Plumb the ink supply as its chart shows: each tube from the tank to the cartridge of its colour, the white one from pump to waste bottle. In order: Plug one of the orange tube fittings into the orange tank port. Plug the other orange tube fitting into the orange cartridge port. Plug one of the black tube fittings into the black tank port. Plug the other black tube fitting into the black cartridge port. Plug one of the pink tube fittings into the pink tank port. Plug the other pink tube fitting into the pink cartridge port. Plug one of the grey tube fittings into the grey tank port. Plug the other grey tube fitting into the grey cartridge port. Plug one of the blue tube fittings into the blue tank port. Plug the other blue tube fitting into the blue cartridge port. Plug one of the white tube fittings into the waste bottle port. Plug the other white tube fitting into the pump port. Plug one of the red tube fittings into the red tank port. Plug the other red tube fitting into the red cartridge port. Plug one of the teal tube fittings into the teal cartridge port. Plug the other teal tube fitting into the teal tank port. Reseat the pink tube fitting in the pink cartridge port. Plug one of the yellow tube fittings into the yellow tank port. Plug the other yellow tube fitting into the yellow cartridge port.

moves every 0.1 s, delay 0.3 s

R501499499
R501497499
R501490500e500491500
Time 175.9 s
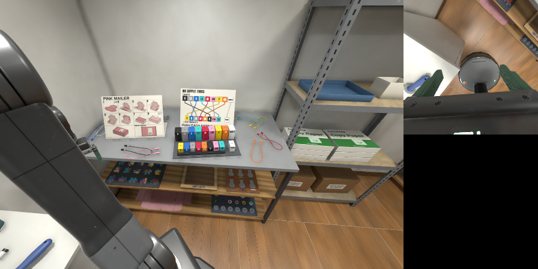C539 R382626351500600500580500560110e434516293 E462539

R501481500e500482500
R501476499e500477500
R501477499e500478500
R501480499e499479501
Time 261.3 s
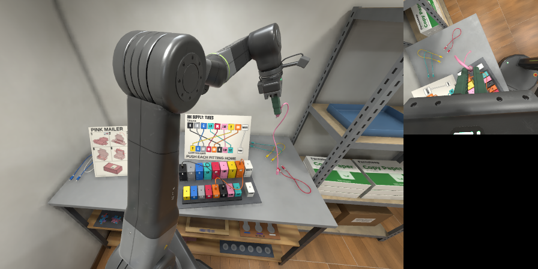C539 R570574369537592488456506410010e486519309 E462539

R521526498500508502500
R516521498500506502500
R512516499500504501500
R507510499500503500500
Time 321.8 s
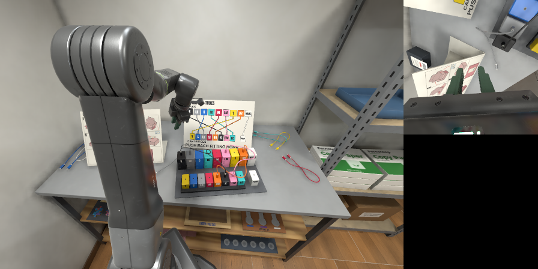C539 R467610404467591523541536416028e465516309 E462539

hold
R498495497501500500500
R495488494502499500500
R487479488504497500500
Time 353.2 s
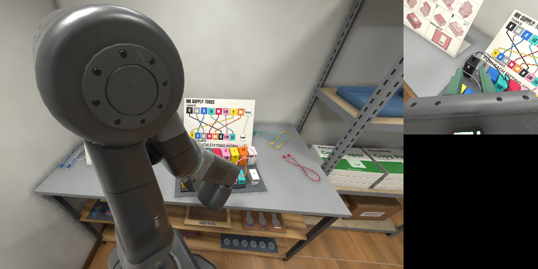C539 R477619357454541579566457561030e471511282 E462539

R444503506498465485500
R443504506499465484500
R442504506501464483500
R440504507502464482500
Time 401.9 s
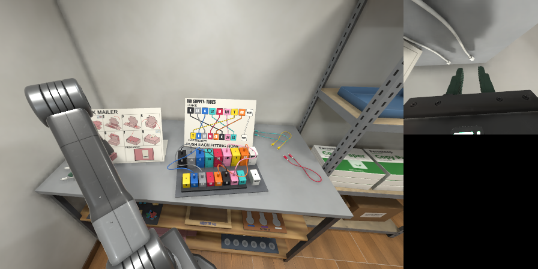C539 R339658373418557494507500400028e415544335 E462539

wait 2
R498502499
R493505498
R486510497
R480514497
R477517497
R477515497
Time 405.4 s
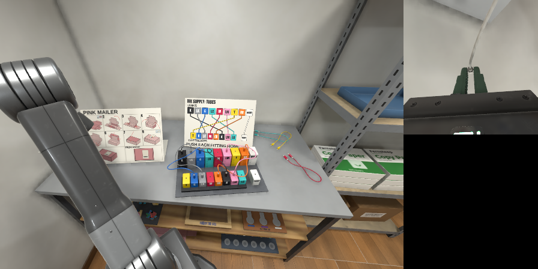C539 R329616372415552491526528408011e424528317 E462539

R519430499518492498500
R524434499517493496500
R530438498517495494500
R536442498516497493500
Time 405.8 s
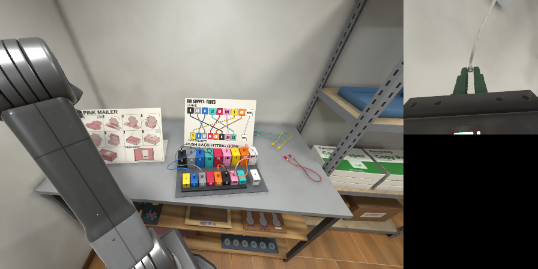C539 R334584373416553492539550423011e434519305 E462539

R543446497515499492500
R549451498514500491500
R556458497513502489500
R561464496512504488500
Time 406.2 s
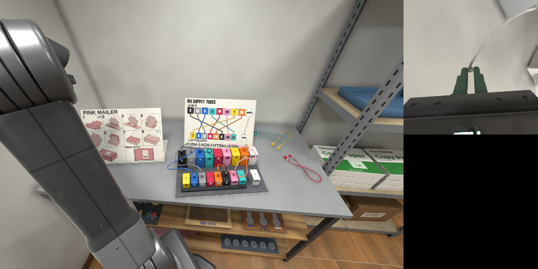C539 R346558372421561499549563440011e444514294 E462539

R566471496510507487500
R570477496509509486500
R572482496507510485500
R573485496505512484500
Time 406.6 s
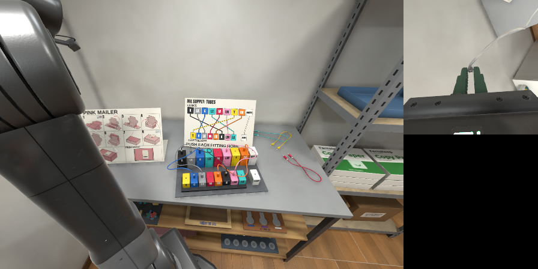C539 R369539371431571514558566452011e455511282 E462539

R574489497504513484500
R574493497502515484500
R575496497501517484500
R575498497499518485500
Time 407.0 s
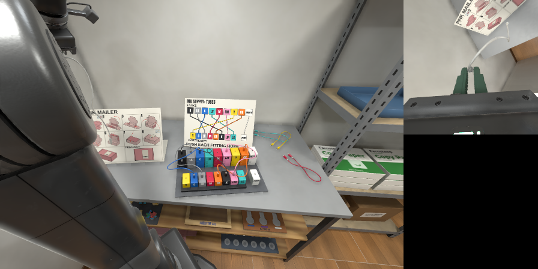C539 R399530369450581531564558449011e464510270 E462539

R576499497498519485500
R576501497497521485500
R575502497496523486500
R575502497495524488500
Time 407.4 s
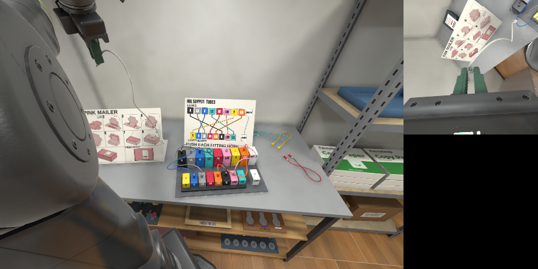C539 R431528367477588541561546436011e468511261 E462539

R576501498494525489500
R576501498493526490500
R576502498493526492500
R576502498494526494500
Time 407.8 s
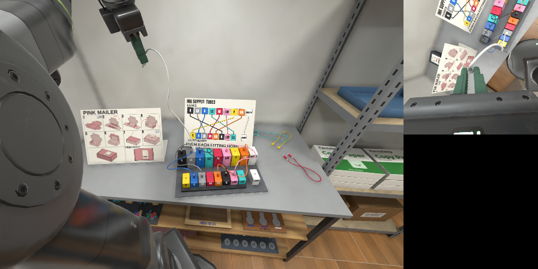C539 R463527365507592538545532416011e466511259 E462539

R576503497495526495500
R576503498496525496500
R576506498496523497500
R575509498496522498500
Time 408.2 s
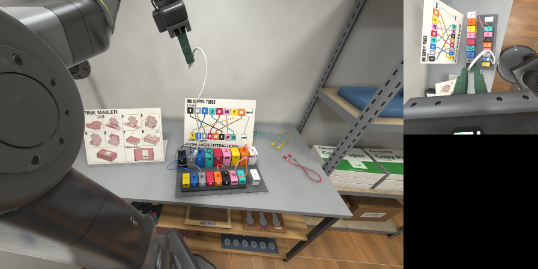C539 R495527363528593523513520403011e462510268 E462539

R573513497496520499500
R572517497497518500500
R571522498497516500500
R569527498496515501500
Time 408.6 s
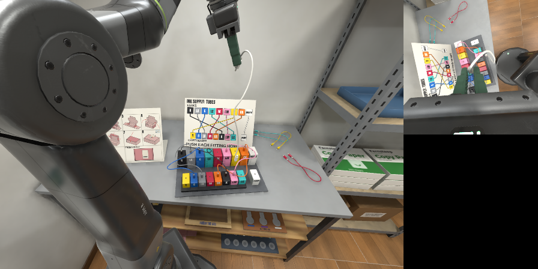C539 R531530361536593504476514404011e468511287 E462539

R567532498496514502500
R565536497496512502500
R560538497497511502500
R555538498497509501500
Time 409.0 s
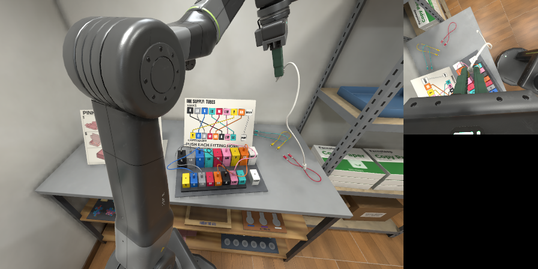C539 R557537359535593493456509411011e479515300 E462539

R549536498497507501500
R543533498498506501500
R535528498499506501500
R529523498499505501500
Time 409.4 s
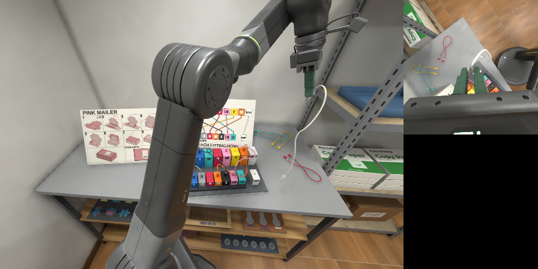C539 R582552357529594483442503419011e496524312 E462539

R523518499499503500500
R518514499500502500500
R510509499
R505505499500501499500
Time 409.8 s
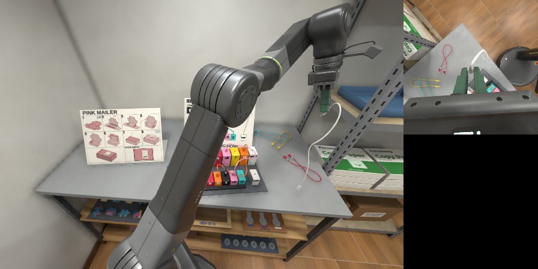C539 R598565357526594478435500424011e510533319 E462539

R502502499
hold
hold
hold
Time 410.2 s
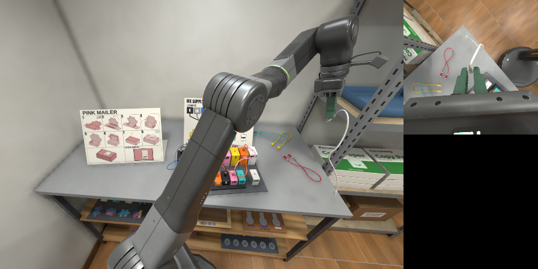C539 R604569356525594477433500426011e514537321 E462539

hold
R498499500
R497499500
hold
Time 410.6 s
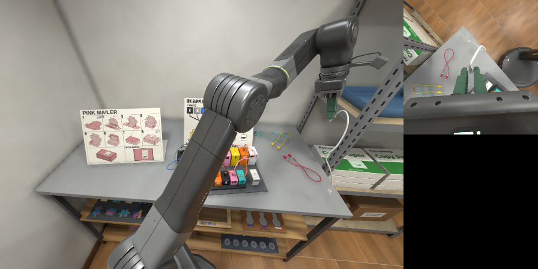C539 R605570356526594477433500426011e515538321 E462539

R497499499
hold
hold
hold
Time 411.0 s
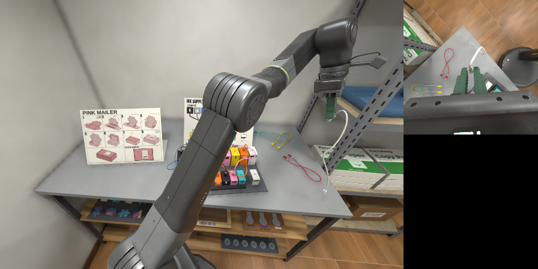C539 R604570356526594477433500426011e514537321 E462539

hold
hold
hold
hold
